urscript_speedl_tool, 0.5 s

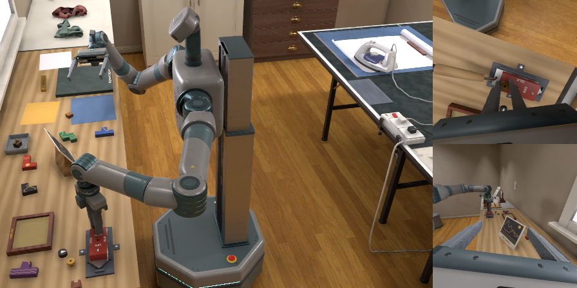R -548 934 1790, -5 23 -97, -99 11 8, 128. L -391 1150 1116, 0 100 0, 63 0 -77, 24. Base. Camera 2016, 0 58 81, 100 -1 0

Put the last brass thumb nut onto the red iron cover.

speedl(in_tool([0.000, 0.000, 0.000, 0.00, 0.00, 0.00]), a=5) # right
rq_move(0) # right
speedl(in_tool([-0.001, 0.000, -0.002, -0.01, 0.00, 0.01]), a=5) # left
rq_move(182) # left
set_base([0.000, 0.000, 0.000])
